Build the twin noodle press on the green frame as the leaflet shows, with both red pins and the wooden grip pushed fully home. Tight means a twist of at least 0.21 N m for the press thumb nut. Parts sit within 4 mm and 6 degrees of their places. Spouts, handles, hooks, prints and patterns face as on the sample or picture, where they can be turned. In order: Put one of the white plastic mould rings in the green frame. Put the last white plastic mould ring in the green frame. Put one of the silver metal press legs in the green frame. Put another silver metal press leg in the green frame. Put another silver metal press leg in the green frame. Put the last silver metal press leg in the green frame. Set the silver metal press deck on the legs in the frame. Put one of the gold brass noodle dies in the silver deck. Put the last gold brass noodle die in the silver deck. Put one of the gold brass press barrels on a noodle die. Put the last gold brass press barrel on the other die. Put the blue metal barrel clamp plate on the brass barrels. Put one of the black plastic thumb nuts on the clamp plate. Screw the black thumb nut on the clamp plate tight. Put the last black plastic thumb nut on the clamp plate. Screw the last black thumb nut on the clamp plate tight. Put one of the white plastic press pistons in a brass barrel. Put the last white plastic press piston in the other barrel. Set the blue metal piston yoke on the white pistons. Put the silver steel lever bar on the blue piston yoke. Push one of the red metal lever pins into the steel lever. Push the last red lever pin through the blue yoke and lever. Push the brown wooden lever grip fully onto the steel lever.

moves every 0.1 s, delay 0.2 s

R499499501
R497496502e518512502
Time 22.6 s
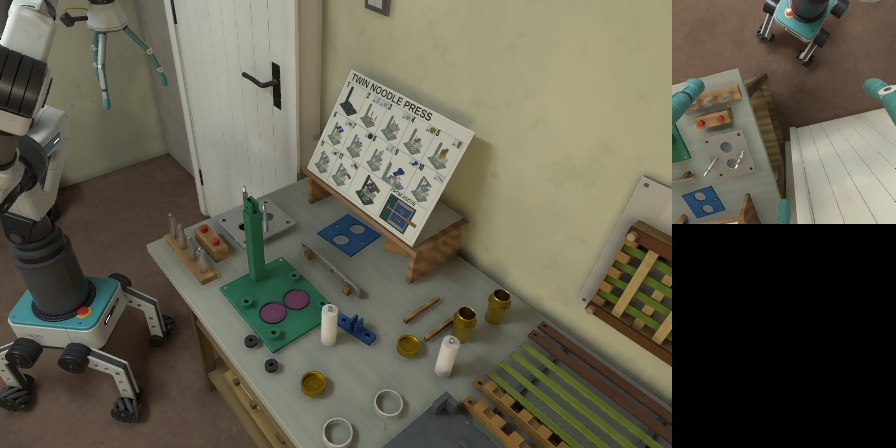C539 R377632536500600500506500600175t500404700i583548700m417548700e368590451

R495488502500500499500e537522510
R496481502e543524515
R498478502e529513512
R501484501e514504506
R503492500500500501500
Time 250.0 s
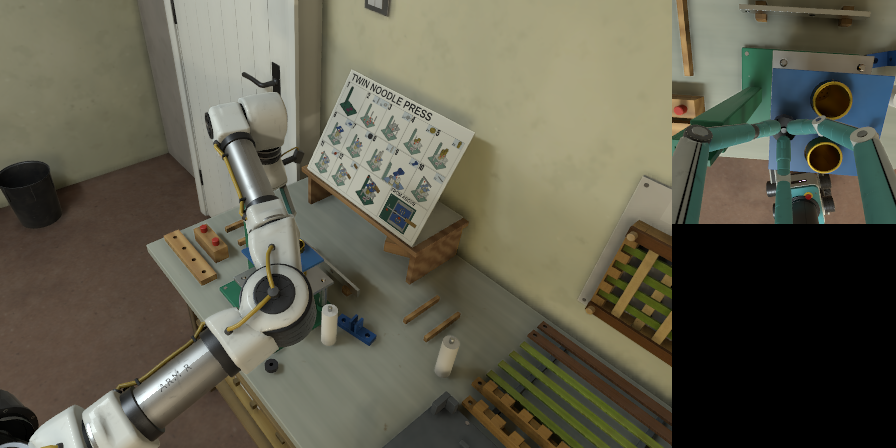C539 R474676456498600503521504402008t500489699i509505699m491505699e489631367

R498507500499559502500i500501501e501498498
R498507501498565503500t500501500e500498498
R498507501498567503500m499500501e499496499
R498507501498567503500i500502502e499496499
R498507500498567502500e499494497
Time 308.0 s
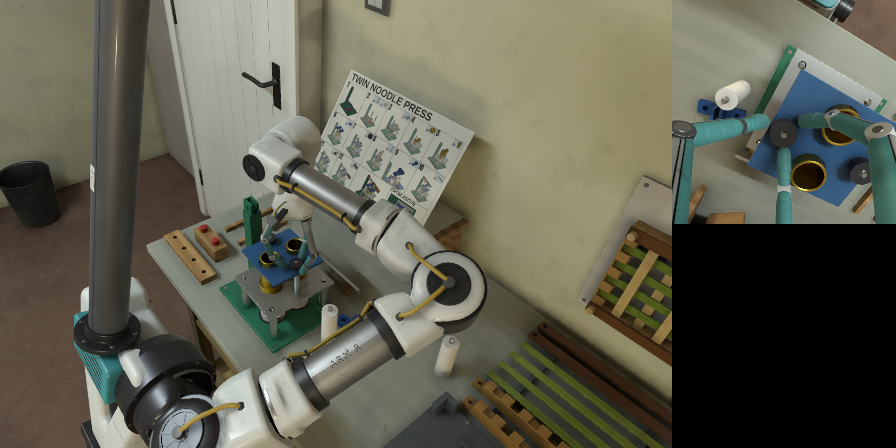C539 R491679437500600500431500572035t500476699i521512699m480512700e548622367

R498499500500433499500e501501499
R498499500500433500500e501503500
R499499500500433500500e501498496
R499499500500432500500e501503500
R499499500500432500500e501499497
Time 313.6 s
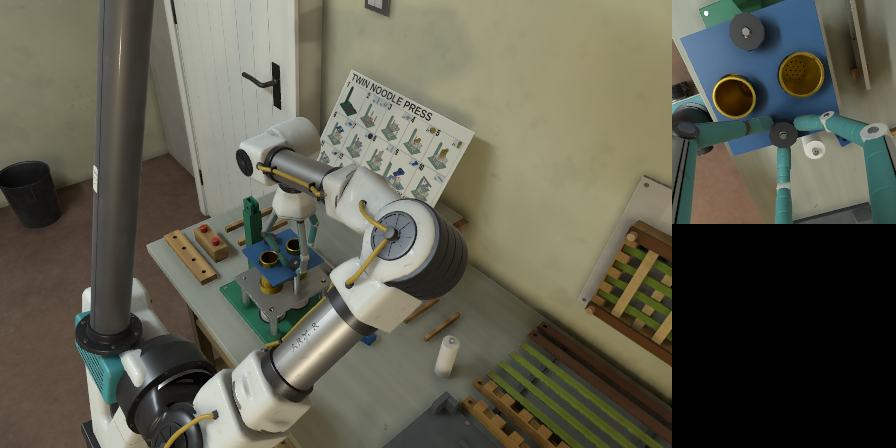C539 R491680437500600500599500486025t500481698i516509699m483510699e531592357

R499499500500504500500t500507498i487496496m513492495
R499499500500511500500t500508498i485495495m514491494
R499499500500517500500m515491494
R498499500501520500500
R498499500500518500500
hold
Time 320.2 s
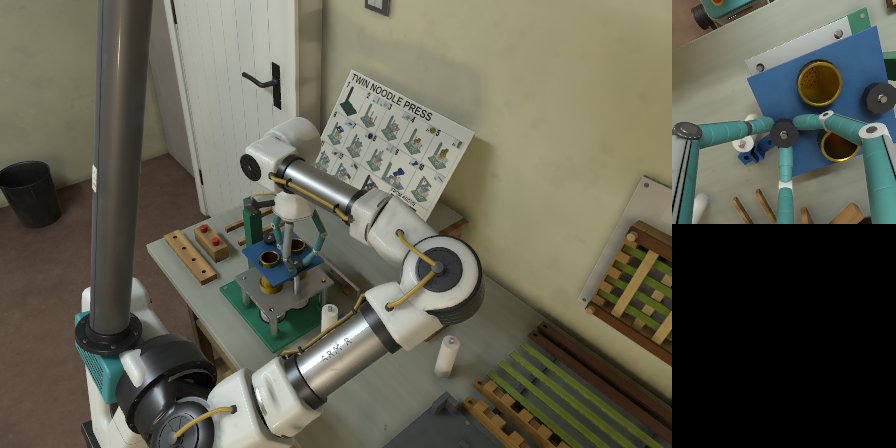C539 R491680437500600500522500598023t500482699i516508699m485511699e544611363

hold
R499499501500505500500i477493492m517482492
R498499500500511500500
R498499500500517500500
R499499500500521500500e495491497
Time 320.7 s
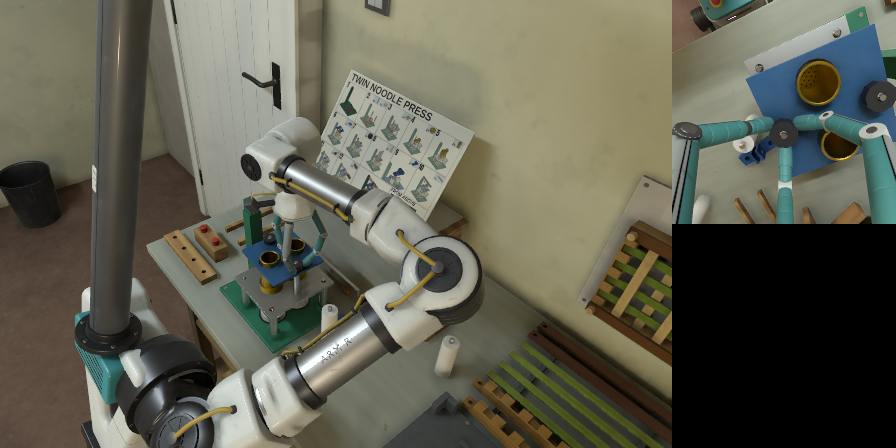C539 R491680437500600500525500597023t500482699i516508699m485510699e544611363

R499499500500519500500
Ri476494491
R498499500500506500500m516481491
hold
hold
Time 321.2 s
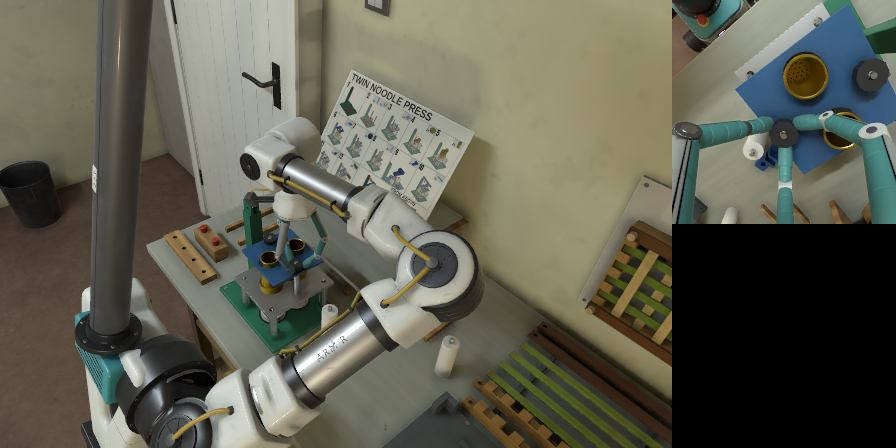C539 R491680437500600500546500589023t500482699i516508699m485510699e542608361

Ri476495492
hold
R499499500500505500500i475496491m516480491
R499499500500510500500
R499498500500514500500
R499498500500515499500m515479491
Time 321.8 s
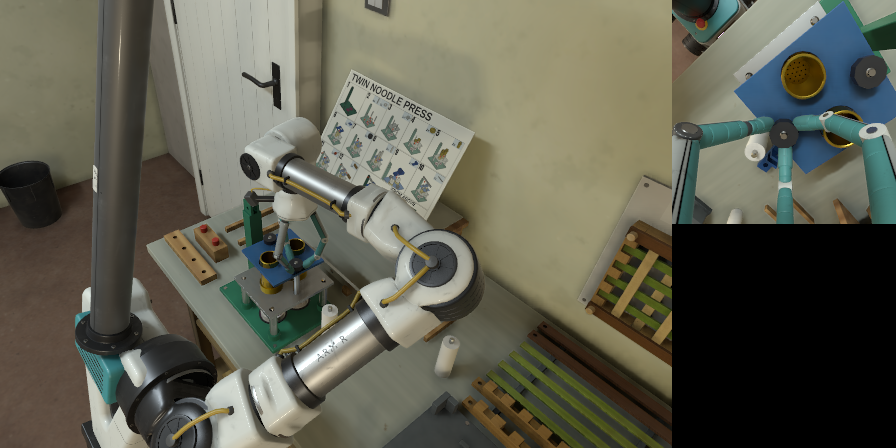C539 R491680437500600500549500587023t500482699i516508699m485510699e542607361

R499499500500511499500
hold
R499499500500503500500i474497491m515478491
hold
hold
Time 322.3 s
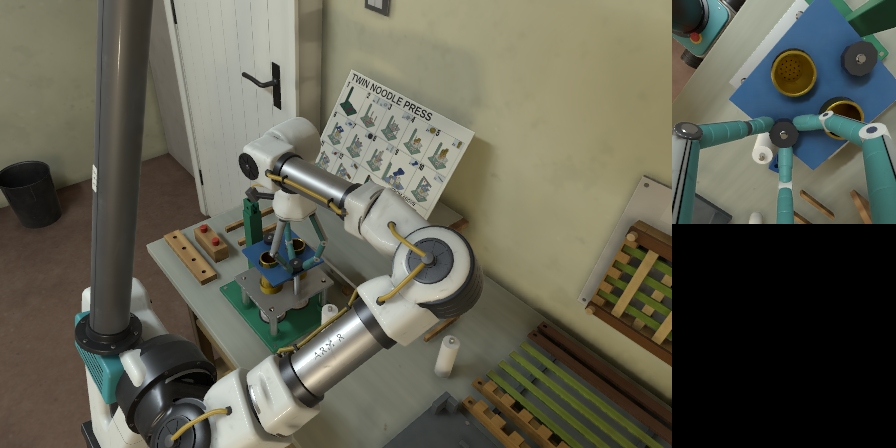C539 R491680437500600500561500579023t500482699i516508699m485510699e541606361

R499499500500506500500
R499499500500511500500t501516495i474498491m514477491
R499498500500514500500
R499499500500515500500
R499499500500511500500
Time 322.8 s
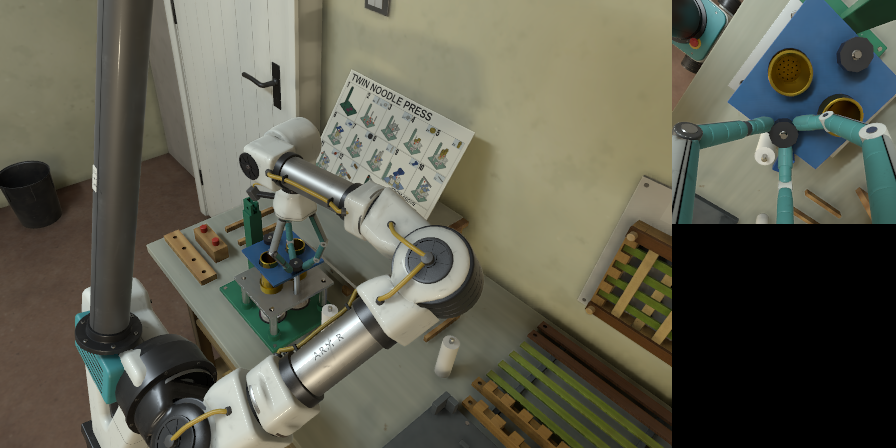C539 R491680437500600500566500575023t500482699i516508699m485510699e541605361

Rt501516495i473500491m513476491
hold
hold
hold
Rt500507498i487498497m510494497
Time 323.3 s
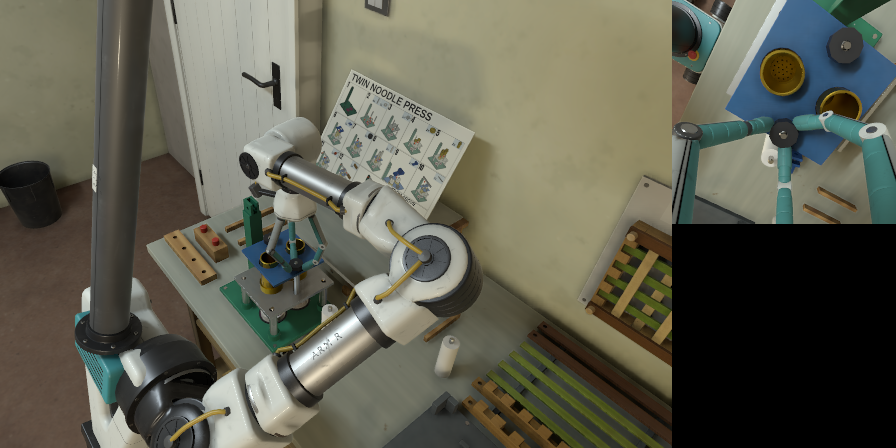C539 R491680437500600500574500568023t500482699i516508699m483505699e540604360

Rt500499500i500499500m502505500
Rt500498500i501500500m501505500
Rt500498500i500501499m501506500
R498499501t500498500i500502499m500504500
Rt500497500i501502500m499503500
Rt500498500
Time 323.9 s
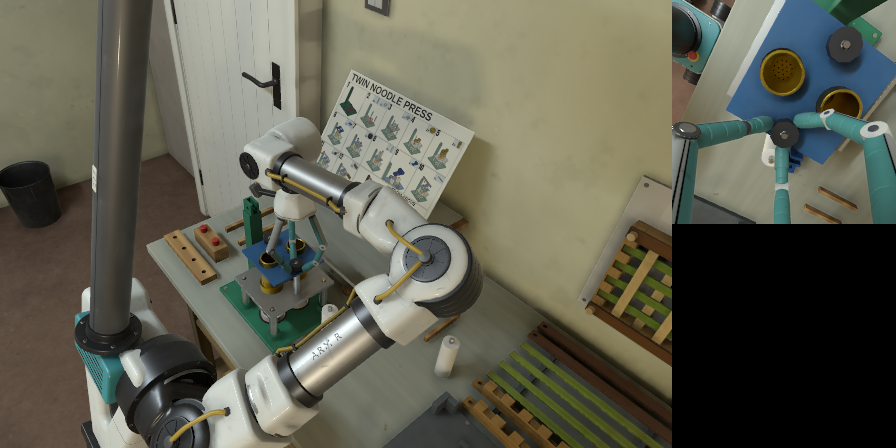C539 R491680437500600500574500567027t500480699i519508699m482509699e540604360

Ri502501500m499501500
Rt500499500i501502500m498501500
Rt500498501i501502501m498500501
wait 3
R499491500t500498500i502502500m498501500
R501484498500501500500t500494500i505503500m495503500
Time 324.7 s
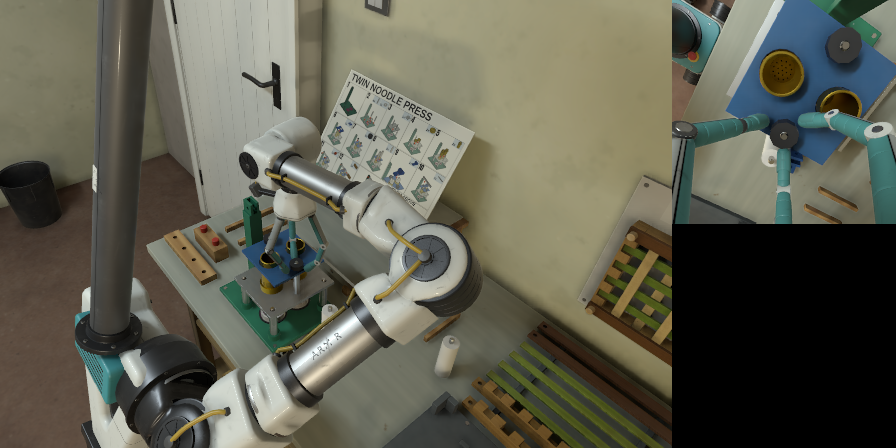C539 R491680437500600500574500567036t500476700i521512700m479512700e540604360

R511483491500504500500t500495500e502495483
R524489482500506499500
R535503475500508500500
R539516472500508500500
R535529474500509500500
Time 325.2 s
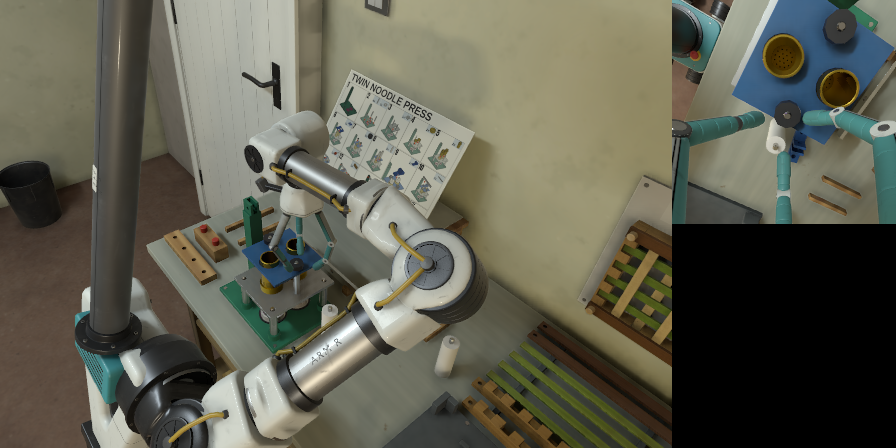C539 R497676433500600500578500563047t500470700i526515700m474515700e542603353

R528536479500508499500
R517534487500507499500e512516486
R508527493
R502516498500503500500
hold
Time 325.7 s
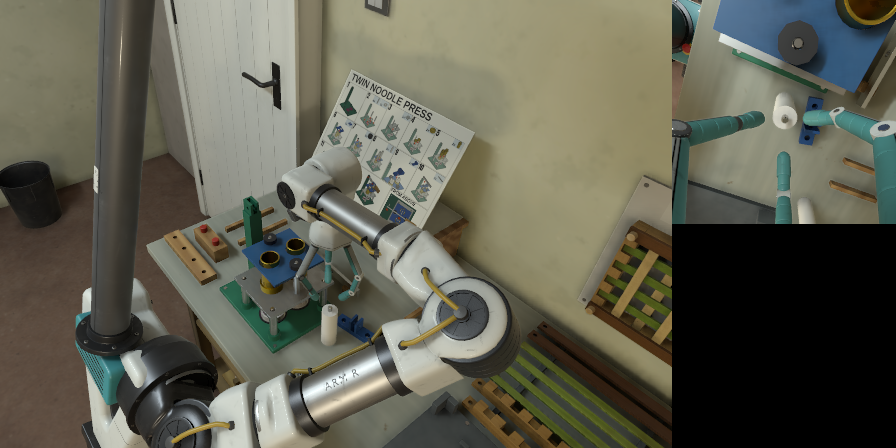C539 R509688425500600500584500554047t500470700i526515700m474515700e549610343

hold
hold
hold
R499506501
R499514501
R499523501
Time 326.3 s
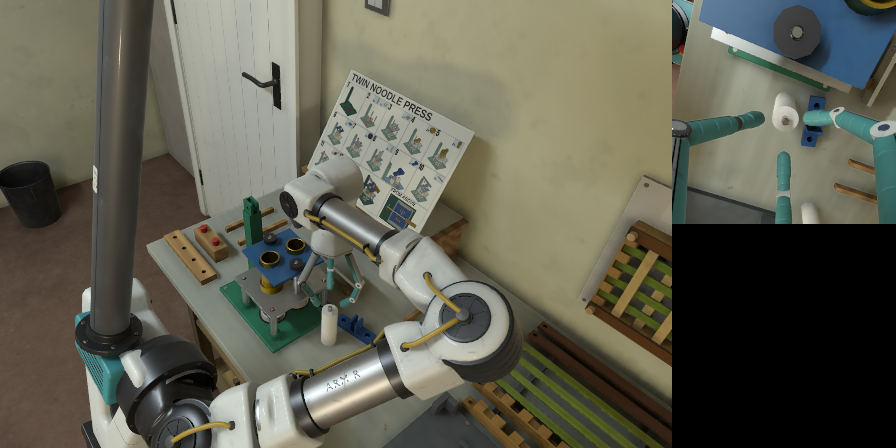C539 R509691425500600501585500553047t500470700i526515700m474515700e550611343

R499528501
R499527500
R499522500
R499513500
hold
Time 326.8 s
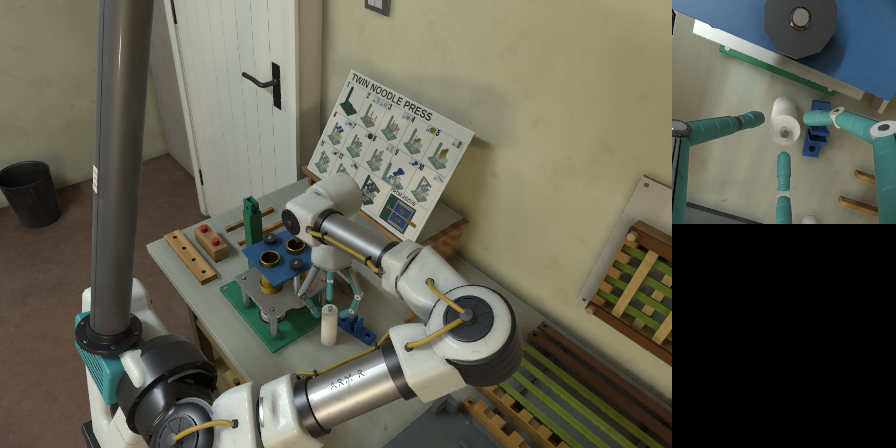C539 R509701425500600500585500553047t500470700i526515700m474515700e552615345

hold
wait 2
Rt500506500i495497500m505497500
hold
Rt500506500i495497500m505497500
Rt500506500i495497500m505497500
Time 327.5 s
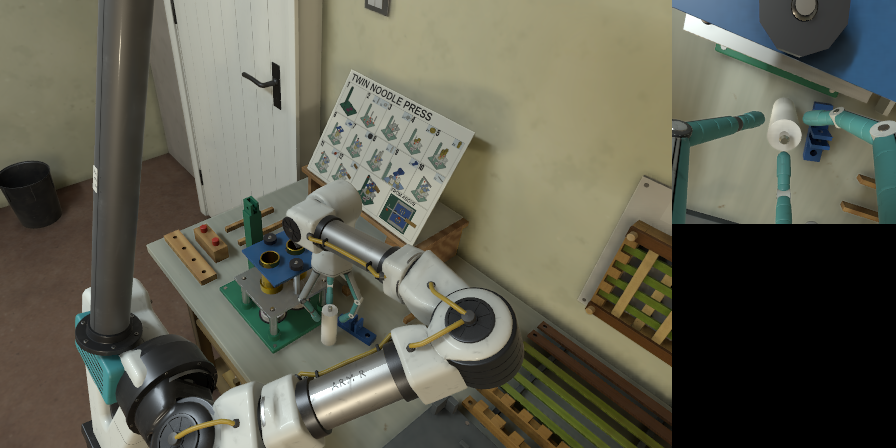C539 R509703425500600500585500553044t500472700i525514700m475514700e553617345

Rt500506500i495498500m505497500
Rt500502499i498499499m501499499
Rt500508497i490494496m510494496
Rt500515495i481488493m520489493
Rt500520493i475485490m526486490
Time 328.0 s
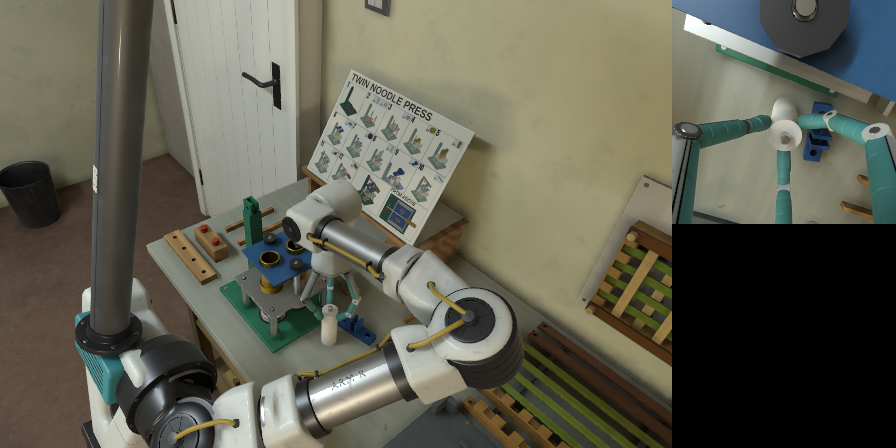C539 R509703425500600501585500553032t500479700i520512700m480511700e552617345

hold
Ri475486490
Rt500518494
hold
hold
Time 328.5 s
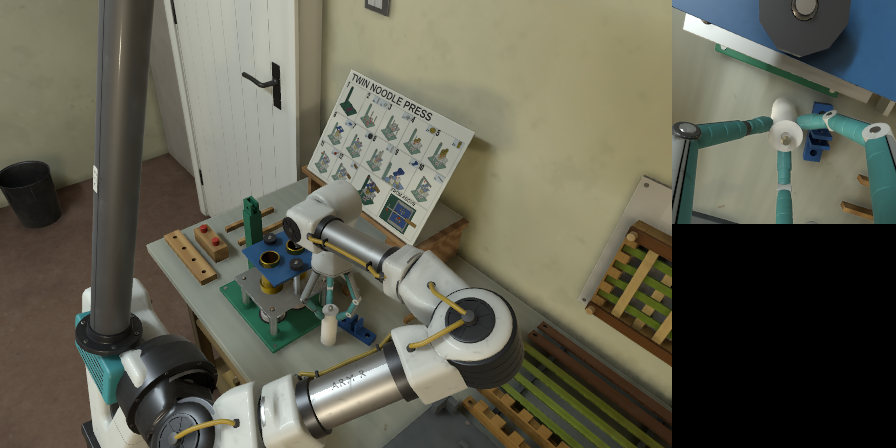C539 R509703425500600500585500553028t500481699i519511699m482511699e553617345

R498488500e497494498
R498475500
R498456500
R498441500
R499431501e486475492
R497427502e484474495
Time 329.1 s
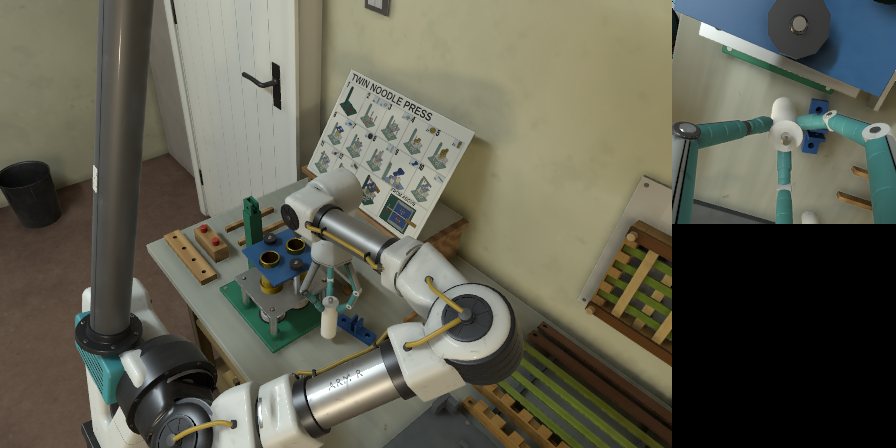C539 R509694425500600501585500553028t500481699i519511699m482511699e551614344

R495427505e482473500
R492428508e481475507
R487431515e478474515
R481435523t500517495i474486490m525485490
R473447535
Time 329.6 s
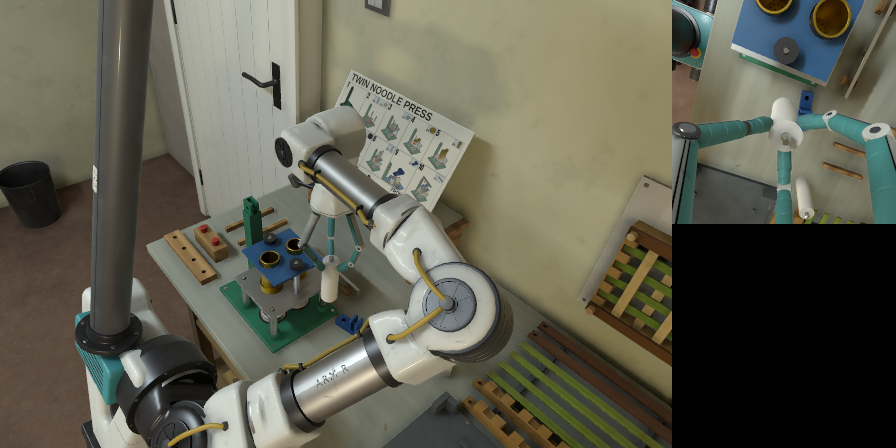C539 R508662428500600501585500553028t500481698i519511699m482511699e542600344

R466461545
R461479552e468487554
R460493553e469493553
R468506542e478499541
R478514528
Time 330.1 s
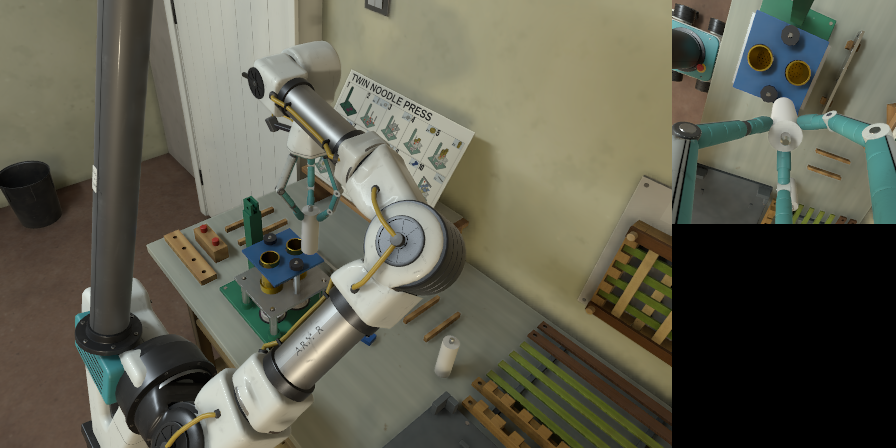C539 R496647443500600500585500553028t500481699i518511699m482511699e531593358

R489512514
hold
R498501501
hold
hold
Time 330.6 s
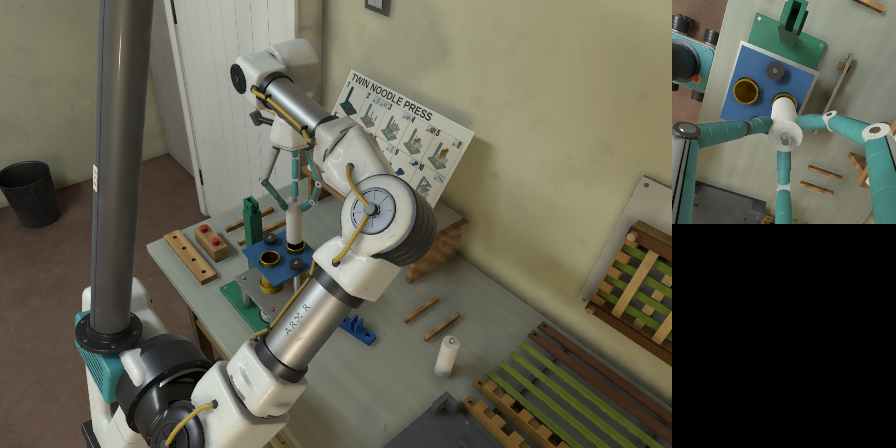C539 R489651452500600500585500553028t500481699i518511699m482511699e525593369

R498503499501500499500m526487490
R498507499502500499500
R498508499
R498508499501500499500
R498506500
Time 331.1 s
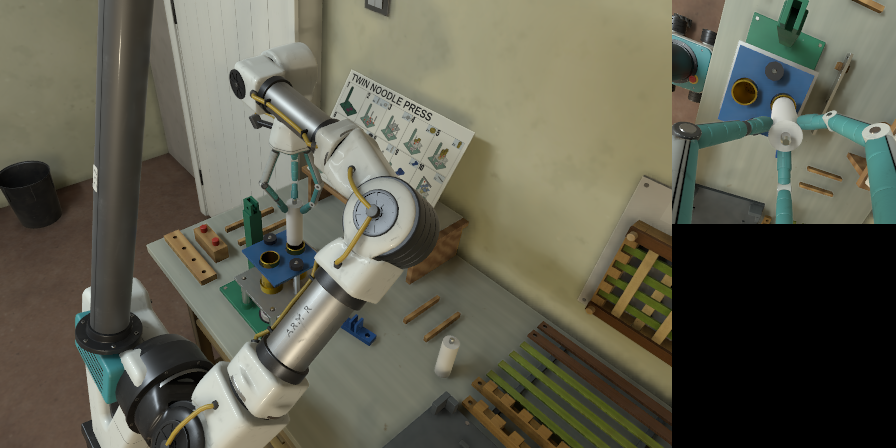C539 R489654452501600502585498553028t500481699i518511699m482511699e526593368

R498505500
R498503500
hold
hold
hold
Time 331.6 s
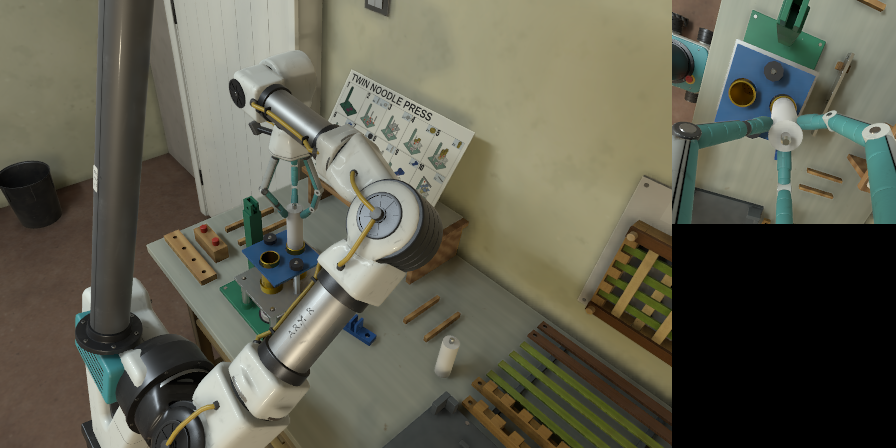C539 R489656452501600502585498553028t500481699i518511699m482511699e526594368

R498507500
R499515500
R499522500
R499526500e507508503
R498527500i473487489e507508502
R498528500e508509502
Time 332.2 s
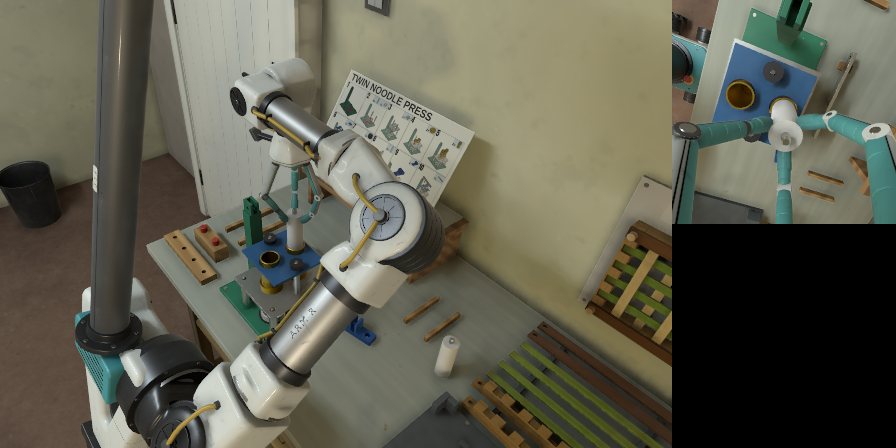C539 R489660452501600502585498553028t500481699i518511699m482511699e528595369

R498528500e508510503
R499526500
R499520500
R499514500
hold
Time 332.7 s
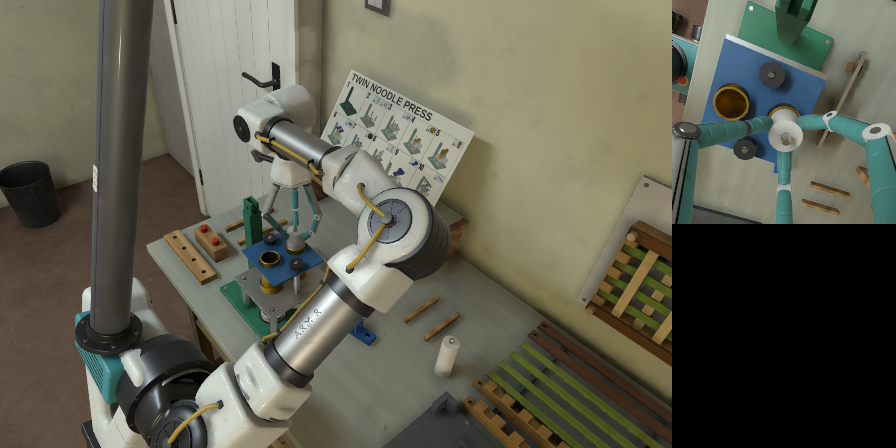C539 R488673452501600502585498553028t500481699i518511699m482511699e531599370

hold
R498500500
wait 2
Rt500508498i487493496m513493496
Rt500499500i500500501m500500501
Ri501500500m499500500
Rt500499500i501501500m499501500
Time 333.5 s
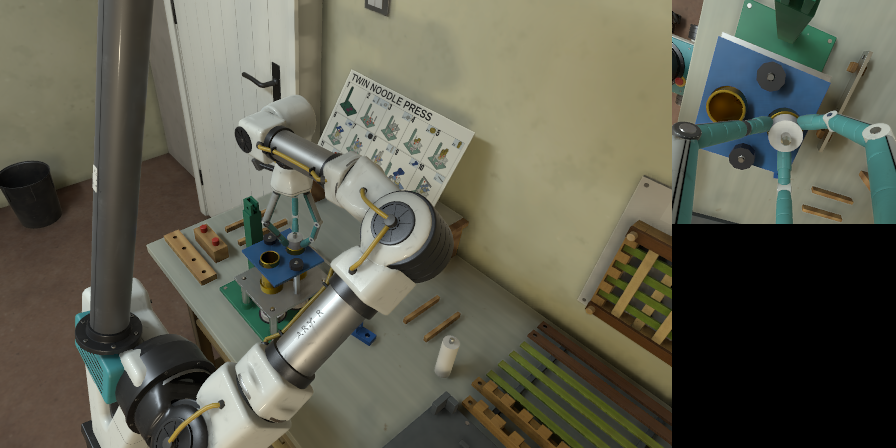C539 R488676452501600502585498553032t500479699i520512700m480512700e531600370

Rt500498500i501501499m499501499
Rt500497500i502501500m498501500
Rt500494500i504502500m496502500
hold
Ri502501500
Rt500499501
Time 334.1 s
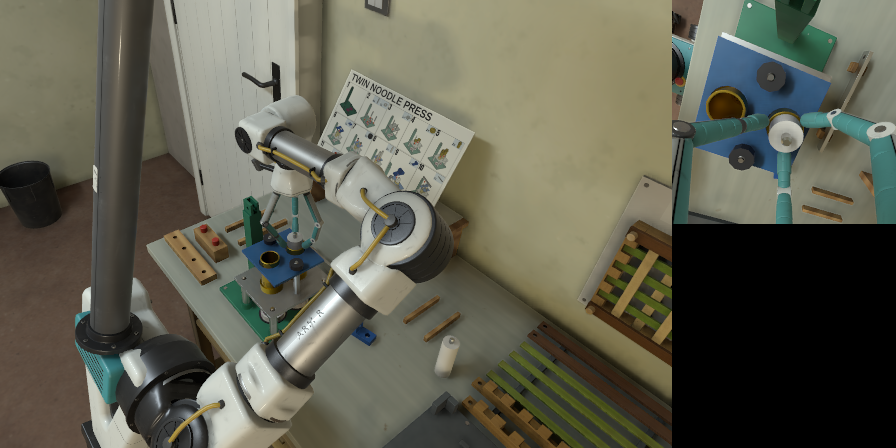C539 R488676452501600502585498553041t500474699i523514700m477514700e531600370

hold
Rt500499500
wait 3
R499490500t500499500i502500500m499501500
R501480499
R509470494
R520467488m499500500
R534476479e514500472
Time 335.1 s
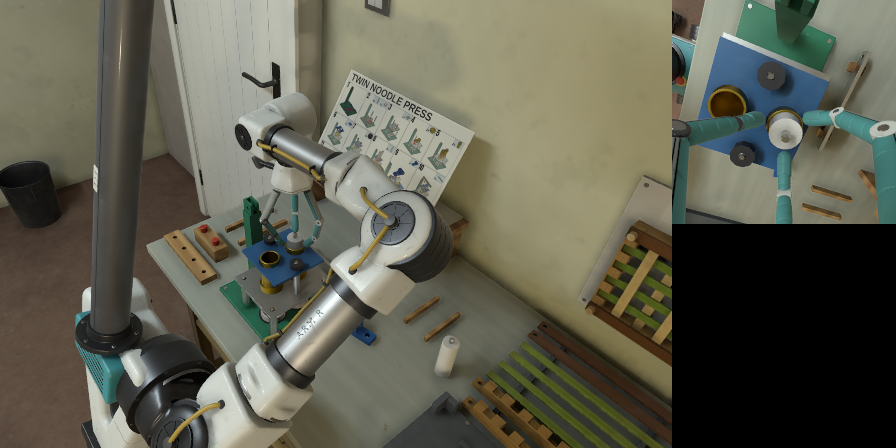C539 R489673452501600502585498553046t500471699i526514700m475515700e531599369

R546489473499500500500e521506465
R553502468e526512460
R556508467e528518460
R556512467499500500500e527520460
R555513467e525522461
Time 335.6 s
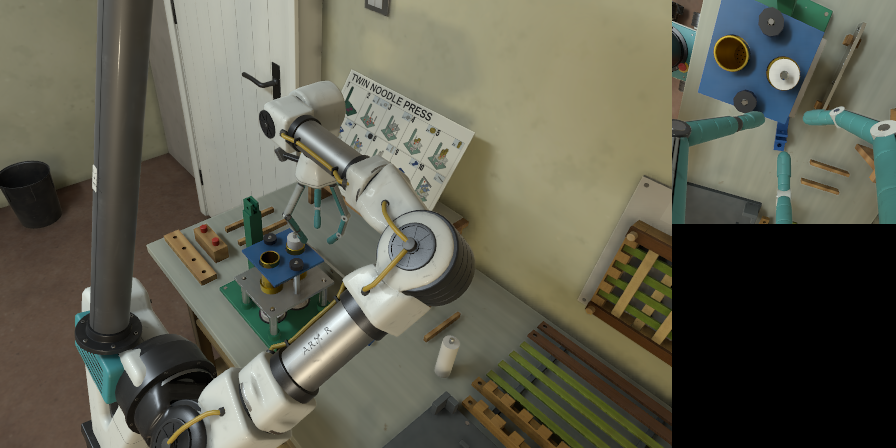C539 R506666443501600502585498553047t500471699i526514700m474515700e540601354

R555514467e522522461
R554514467e520523462
R555515468e518524463
R555514468499500500500e516524465
R555514467e514524467
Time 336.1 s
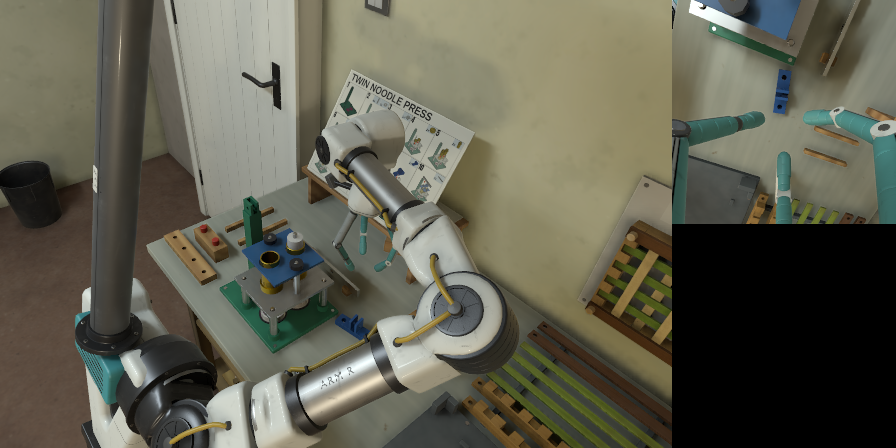C539 R530672430500600502585499553047t500471699i526514700m474515700e550610338

R555515467e511522467
R554517467
R553519468
R551522469
R547525472
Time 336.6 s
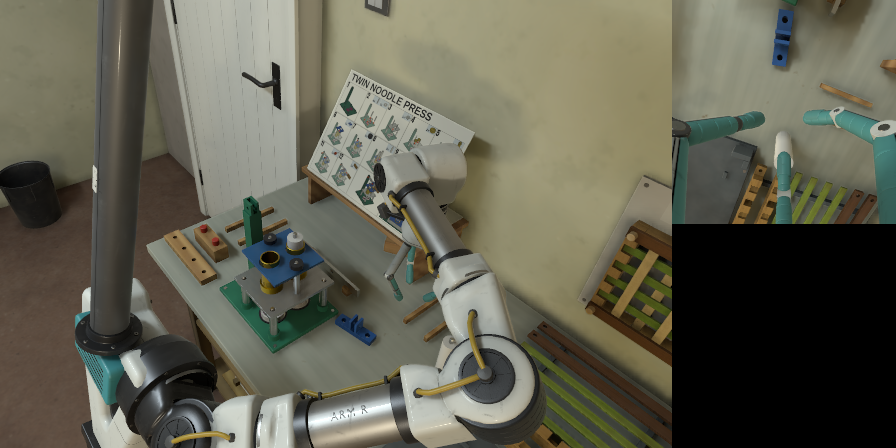C539 R555679417500600501585500553047t500471699i526514700m474515700e555619324

R536525479499500499500
R522523486
R510515494
hold
hold
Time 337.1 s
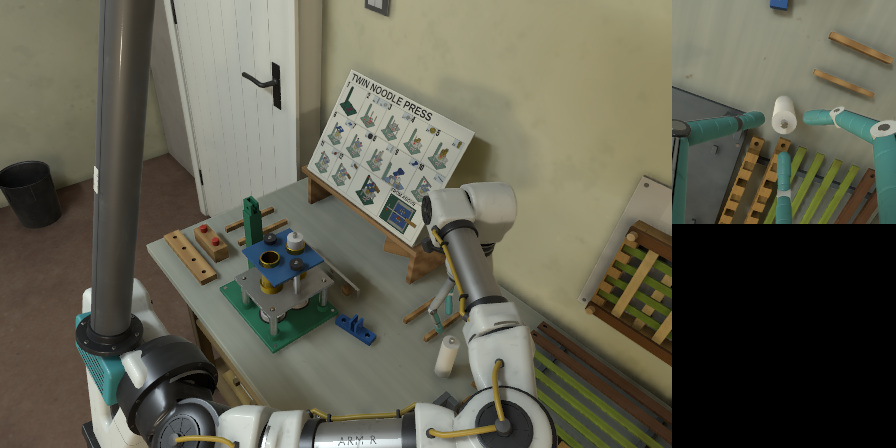C539 R571690408500600500585500553047t500471699i526514700m474515700e557627317

R499499500500500500500
hold
hold
R499505500e500500500
R499513500e501503499
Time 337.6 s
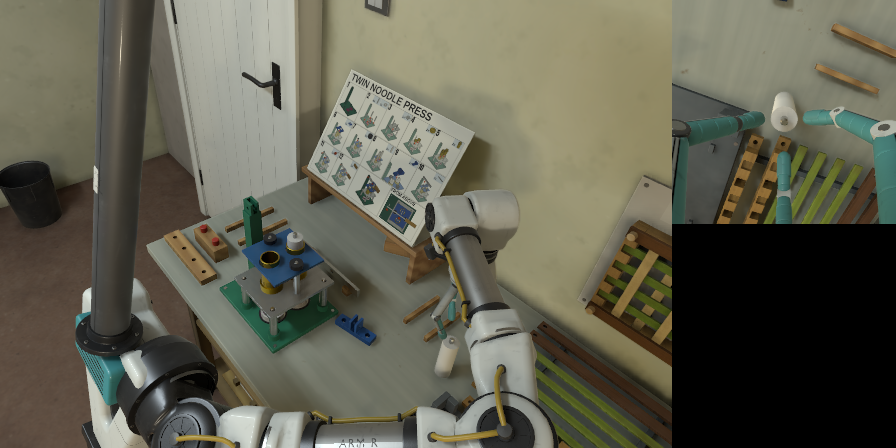C539 R572691407500600500585500553047t500471699i526514700m474515700e557628317

R499522500
R499527500
R498526500
R499522500
R499513500
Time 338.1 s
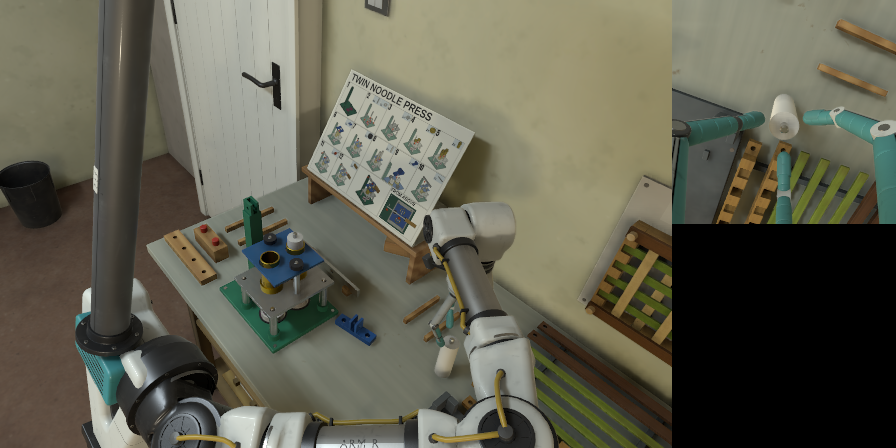C539 R572700407500600500585500553047t500471699i526514700m474515700e558630316

R498506500
hold
hold
hold
Rt500504500i495498500m505497500
hold
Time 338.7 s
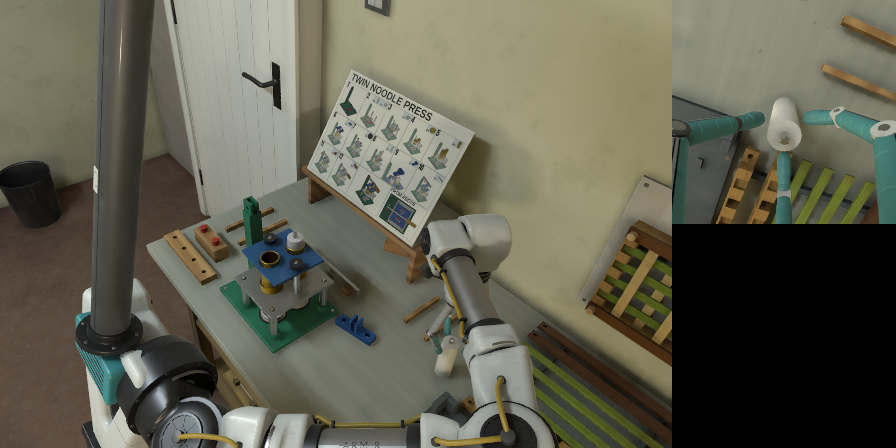C539 R572703407500600500585500553047t500471699i526514700m474515700e559632316

Rt500504500i495498500m505497500
Rt500504500i495497500m505497500
Rt500504500i495497500m505497500
Rt500504500i499499500m501500500
Rt500502499i495497498m505497498
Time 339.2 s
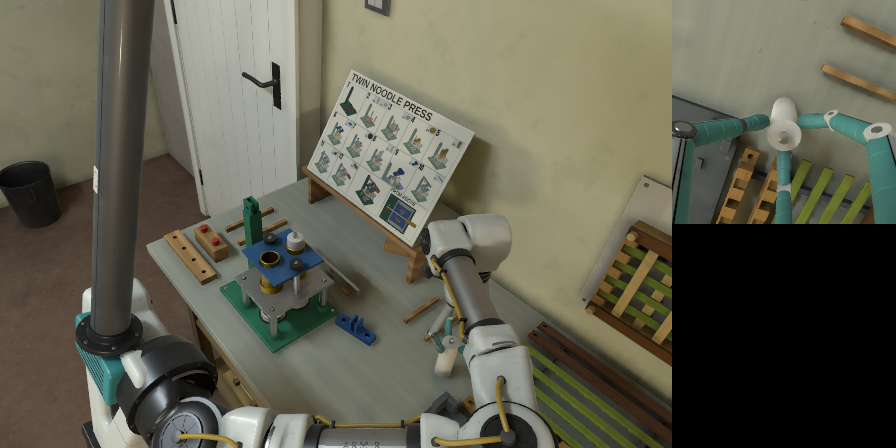C539 R572703407500600500585500553033t500477699i520511700m481511700e559632316

Rt500509497i486492495m514492495
Rt500516495i477487491m523487491
Rt500519494i474486490m525486490
hold
hold
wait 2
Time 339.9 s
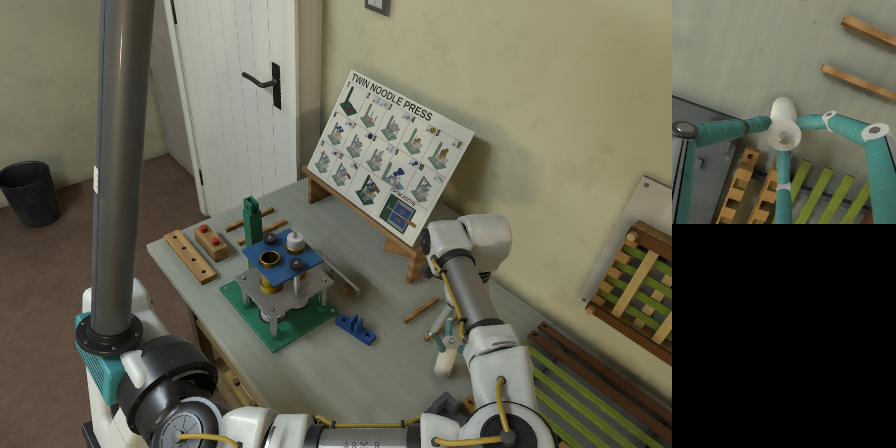C539 R572703407500600500585500553029t500479698i518511699m482510699e559632316

hold
R499497500
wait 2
R498487501
R496475501
R488459503
R477449505e493478505
R463446509e491473507
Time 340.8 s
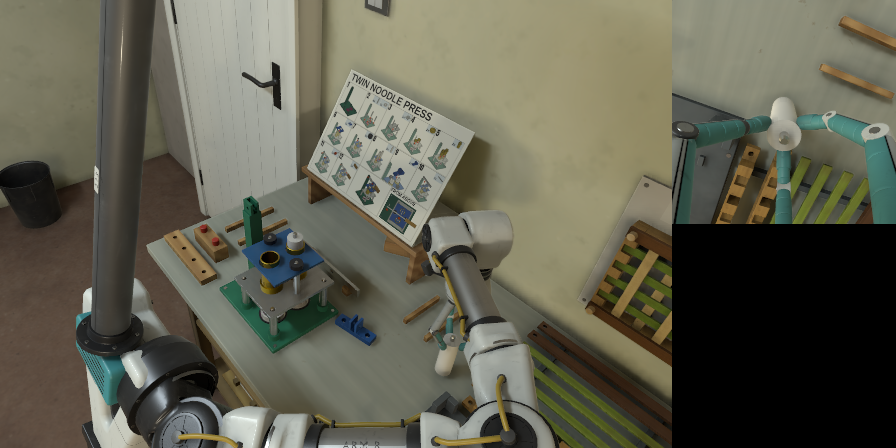C539 R572699408500600500585500553029t500479698i518511699m482510699e558630316

R452450511
R444456512
R440462513
R436466514t500517495m525487490
R434469515e488473518
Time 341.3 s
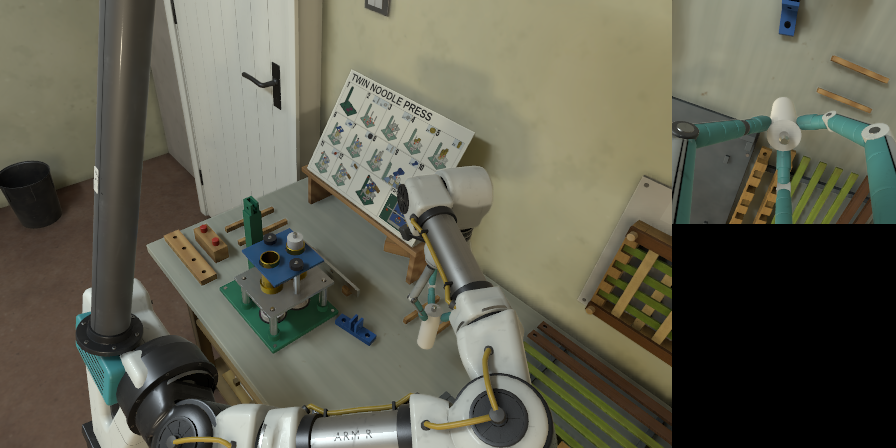C539 R555679411500600500585499553029t500479698i518511699m482510699e554618320

R434471515e486472519
R434472515e485472521
R434473514e483472522
R434473515
R434473515
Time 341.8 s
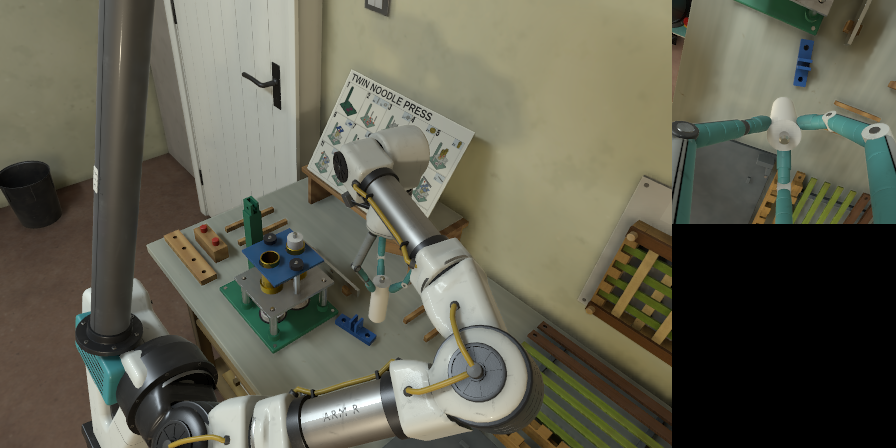C539 R528667416501600500585499553029t500479698i518511699m482510699e547605329

R434473515
R435472517e480479532
R435472520e481484538
R438472526
R442474532
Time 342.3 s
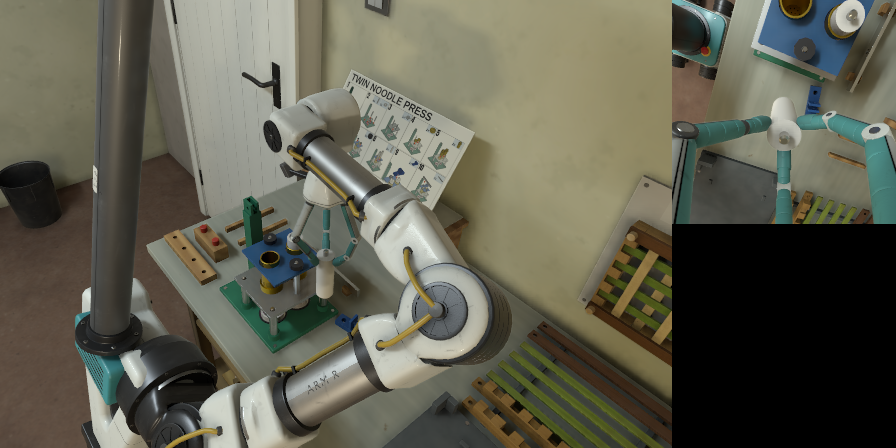C539 R504657421501600500585499553029t500479698i518511699m482510699e539596338

R449479541
R457487546
R471502539
R483513526e491502524
R492513511
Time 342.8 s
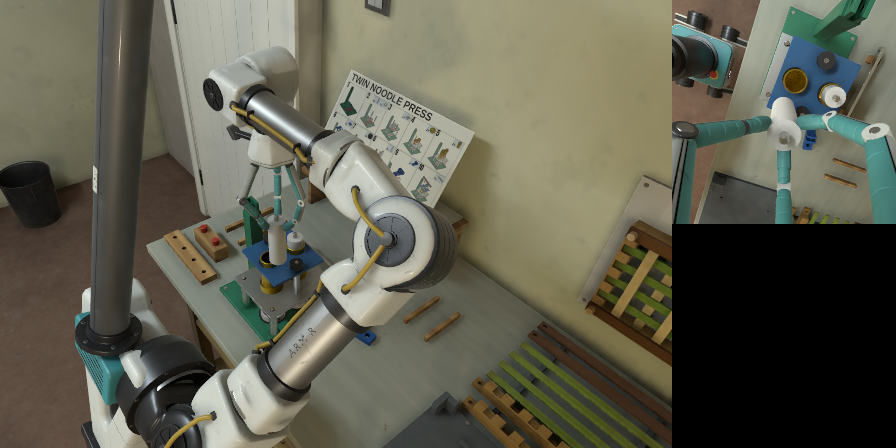C539 R479647436500600500585500553029t500479698i518511699m482510699e525589362

hold
hold
R499500500
hold
hold
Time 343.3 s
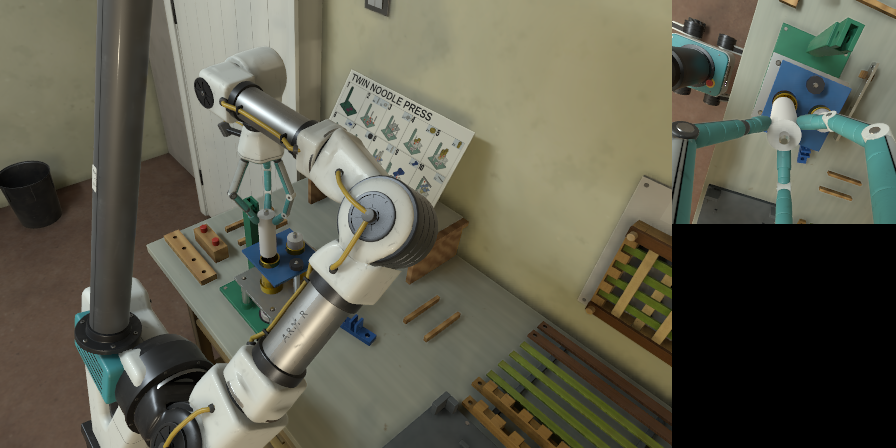C539 R476651441500600500585500553029t500479698i518511699m482510699e524589364

hold
hold
hold
R498499501
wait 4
R498503499e506505501
R498507499501500499500i475485490m526488490e510509502
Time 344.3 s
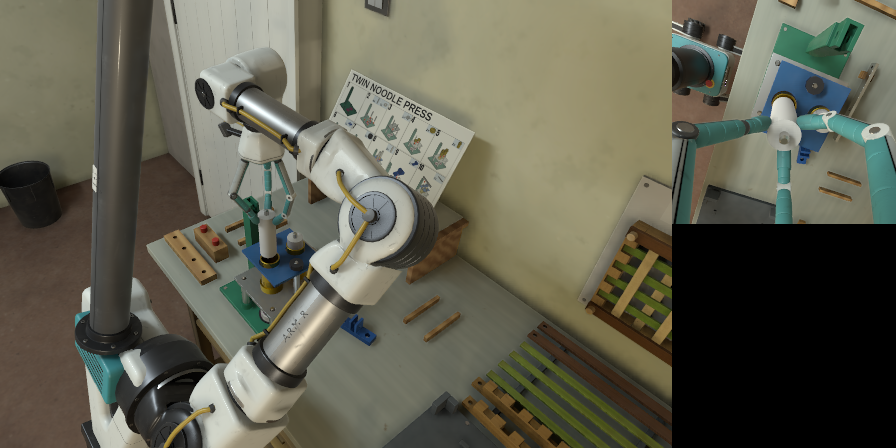C539 R476652441500600500585500553029t500479698i518511699m482510699e524589364

R499508499e512512503
R499507500501500500500e512513504
R499506500e509511505
R498505501
R498503500
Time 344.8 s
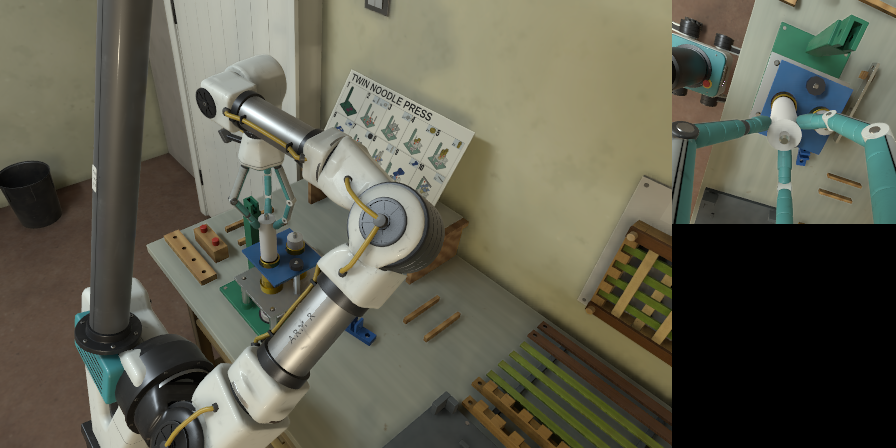C539 R476655441500600501585499553029t500479698i519510699m483511699e527593365

hold
Ri474487490m524487490
hold
hold
R498507500
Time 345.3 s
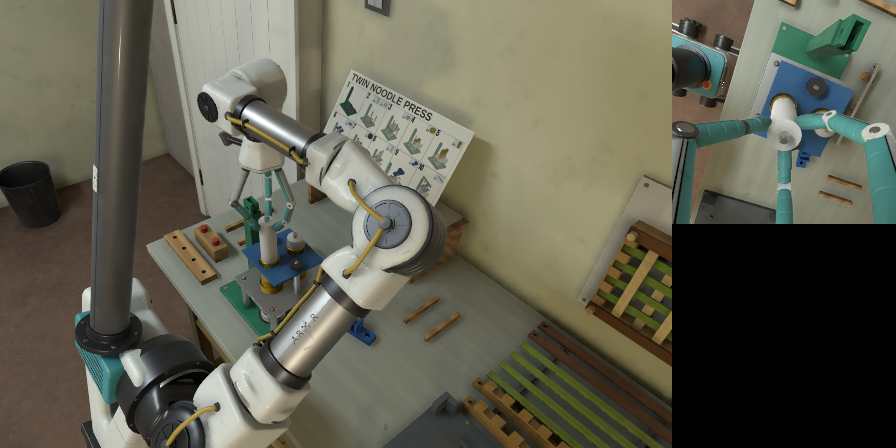C539 R476656441500600501585499553029t500479698i518511699m483511699e528594366

R498515500
R498523500
R499526500
R498528500
R498528500
